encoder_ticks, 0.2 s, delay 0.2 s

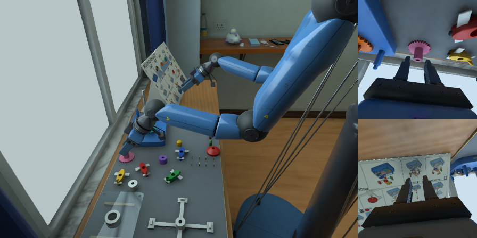R joints 3 10 91 26 -59 -35, 647 -167 968, 68 33 -66, -44 90 0, 30. L joints 9 15 82 -10 -61 16, 651 336 929, 57 24 -79, -38 92 0, 38. Torso joints 778. Base. Camera 132 819 1502, 41 -73 -55, -88 -47 -4
2088,2159,3085,2343,1378,1651,30,2147,2219,2984,1936,1358,2228,38,778,0,0,2048

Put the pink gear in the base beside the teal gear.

2088,2159,3085,2343,1378,1651,30,2147,2219,2946,1932,1396,2236,0,778,0,0,2048
